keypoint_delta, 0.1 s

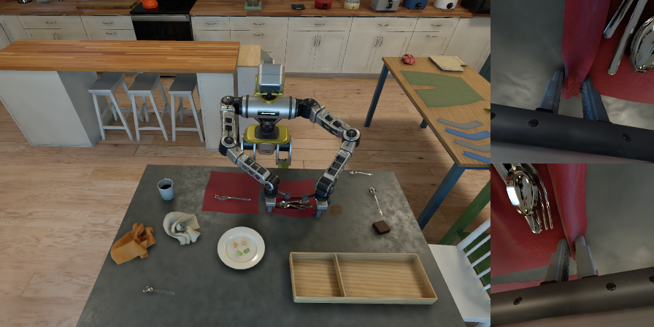R 117 1196 948, 0 100 5, -6 5 -100, 11. L 363 1197 920, 0 100 0, 6 0 100, 26. Base. Camera 1210, -1 68 73, 100 1 0

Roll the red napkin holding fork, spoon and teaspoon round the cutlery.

R500504500499501495500500504 L500504500500500496500500505 B500500500
